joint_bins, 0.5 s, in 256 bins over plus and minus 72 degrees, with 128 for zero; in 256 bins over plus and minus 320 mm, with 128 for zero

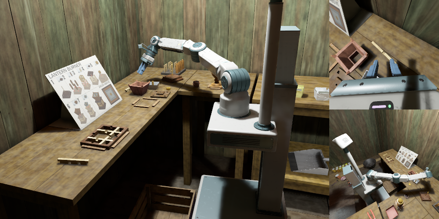R joints 59 78 75 35 142 -76 -64, 684 -409 106, 46 35 -81, 58 -81 -2, 33. Torso joints 403. Base. Camera 39 1432 637, 24 -89 -38, -97 -24 -4

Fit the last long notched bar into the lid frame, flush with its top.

120 133 127 122 126 131 127 152 128 128 128 128
